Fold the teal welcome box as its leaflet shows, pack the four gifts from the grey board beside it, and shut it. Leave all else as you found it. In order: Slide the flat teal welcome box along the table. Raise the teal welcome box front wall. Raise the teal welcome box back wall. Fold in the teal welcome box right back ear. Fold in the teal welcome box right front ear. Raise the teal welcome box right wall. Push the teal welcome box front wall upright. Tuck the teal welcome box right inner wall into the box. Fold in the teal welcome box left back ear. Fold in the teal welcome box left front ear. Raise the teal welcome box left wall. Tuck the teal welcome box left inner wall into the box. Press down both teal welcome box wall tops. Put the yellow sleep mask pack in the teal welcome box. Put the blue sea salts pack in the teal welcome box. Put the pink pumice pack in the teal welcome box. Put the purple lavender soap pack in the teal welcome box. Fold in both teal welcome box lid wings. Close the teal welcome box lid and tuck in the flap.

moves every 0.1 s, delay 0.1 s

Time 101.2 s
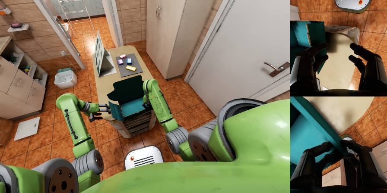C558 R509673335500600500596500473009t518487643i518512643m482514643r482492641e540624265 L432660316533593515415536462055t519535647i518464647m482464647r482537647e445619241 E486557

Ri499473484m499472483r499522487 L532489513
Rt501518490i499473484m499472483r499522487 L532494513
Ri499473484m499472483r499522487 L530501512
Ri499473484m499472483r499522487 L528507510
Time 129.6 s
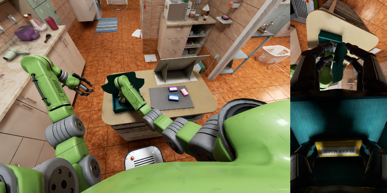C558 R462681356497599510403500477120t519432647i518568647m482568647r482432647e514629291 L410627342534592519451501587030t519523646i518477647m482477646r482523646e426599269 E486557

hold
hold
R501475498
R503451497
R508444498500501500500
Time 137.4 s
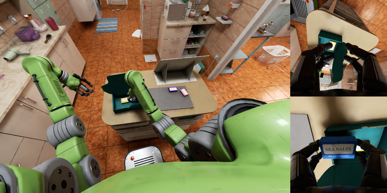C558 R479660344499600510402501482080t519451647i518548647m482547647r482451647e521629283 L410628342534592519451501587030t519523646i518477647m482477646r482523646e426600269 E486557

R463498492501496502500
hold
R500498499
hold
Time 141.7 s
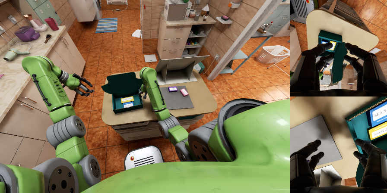C558 R513661354503599510405499531084t519449646i518549647m482549647r482451647e535632282 L410628342534592519451501587030t519523646i518477647m482477646r482523646e425600269 E486557

R564502517500521500500
R565502517500522500500
R565502517500522499500
R564502517500521499500
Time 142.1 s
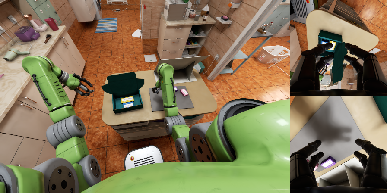C558 R540662361505600508419499559085t519449646i518550647m482551647r482449647e543633287 L409628342534592519451501587030t519523646i518477647m482477646r482523646e425600269 E486557

R564502517501521499500
R564501517501521499500
R564501517500522499500
R564501517500522499500
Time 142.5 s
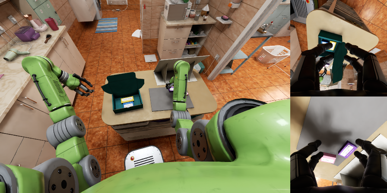C558 R567663369507600506441500581085t519449646i518550647m482551647r482449647e552631295 L409628342534592519451500587030t519523646i518477647m482477646r482523646e425600269 E486557

R564501517501521499500
R559501515501520499500
R538500509501513499500
hold
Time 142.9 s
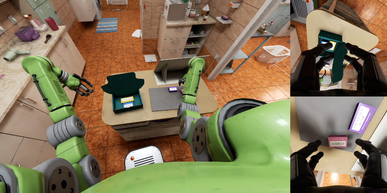C558 R589664375509600503464500593085t519449646i518550647m482551647r482449647e562627303 L409628342534592519451500587030t519523646i518477647m482477646r482523646e425600269 E486557

hold
hold
hold
hold
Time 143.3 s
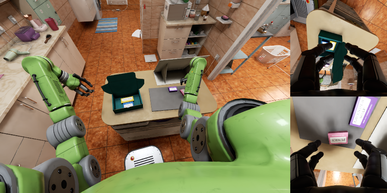C558 R590664375509599504465500594085t519449646i518550647m482551647r482449647e562627303 L410628342534592519451501587030t519523646i518477647m482477646r482523646e425600269 E486557

R499500499
R498499499
hold
hold
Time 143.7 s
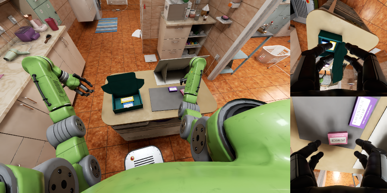C558 R589664375509599504465500594085t519449646i518550647m482551647r482449647e562627303 L409628342534592519451501587030t519523646i518477647m482477646r482523646e425600269 E486557

hold
R500513498500499500500t500502501i500499500m500499500r500501500
R501527498500498500500t500501501
R501531499500498500500
R501527499
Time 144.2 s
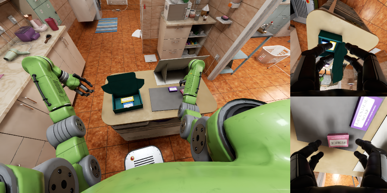C558 R589671375509600504463500593083t519451647i518550647m482550647r482449647e562629301 L409628342534592519451501587030t519523646i518477647m482477646r482523646e425600269 E486557

R500522499501499500500
R500518498
R500510498
hold
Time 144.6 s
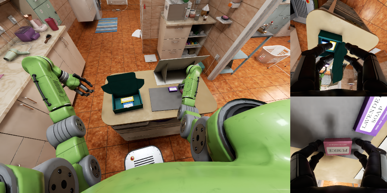C558 R589681375509600504462500592083t519450647i518550647m482550647r482450647e561631299 L409628342534592519451501587030t519523646i518477647m482477646r482523646e425600269 E486557

hold
Rt500502500i500498500m500498500r500502500
Rt500504500i500495500m500495500r500504500
hold
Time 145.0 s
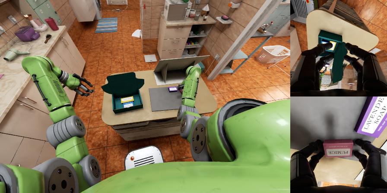C558 R589681375509599504462500592080t519452647i518548647m482548647r482451647e561631299 L409628342534592519451501587030t519523646i518477647m482477646r482523646e425600269 E486557

Ri500495500m500495500r500504500
Rt500502500i500495500m500495500r500504500
Ri500495500m500495500r500504500
Rt500502500i500495500m500495500r500504500
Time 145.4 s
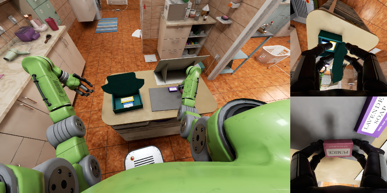C558 R589681375509599504462500592071t519455647i518542647m482543647r482456647e561631299 L409628342534592519451501587030t519523646i518477647m482477646r482523646e425600269 E486557

Rt500503500i500495500m500495500r500505500
Rt500504500i500495500m500495500r500505500
Rt500504500i500500499m500500499r500500499
Rt500502499i500495499m500495499r500505499
Rt500506499i500489499m500489499r500510499
Rt500509499i500484498m500484498r500515499
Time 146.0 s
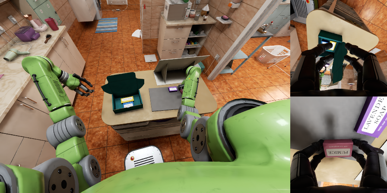C558 R589681375509599504462500592067t519457647i518540646m482540646r482457646e561631299 L409628342534592519451501587030t519523646i518477647m482477646r482523646e425600269 E486557

hold
Ri500487498m500487498
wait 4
R500499499
hold
hold
R500475499
R499452498
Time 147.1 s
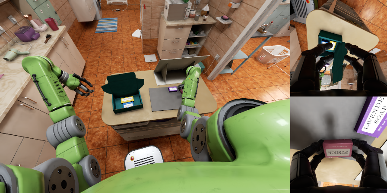C558 R589680375509600504462500592065t519458647i518539646m482539646r482458647e561631300 L409628342534592519451501587030t519523646i518477647m482477646r482523646e425600269 E486557

R491447498500497500500
R479458496499494500500
R461474494499488500500
R446489491499483500500
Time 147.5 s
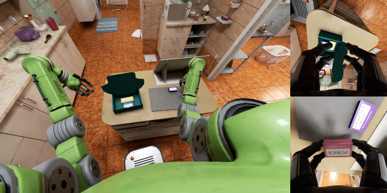C558 R584661374509599505456499590065t519458647i518539646m482539646r482458647e558628301 L409628342534592519451501587030t519523646i518477647m482477646r482523646e425600269 E486557

R437497490499480500500
R434498489500479500500
R434499489500479500500
R435499489499479501500
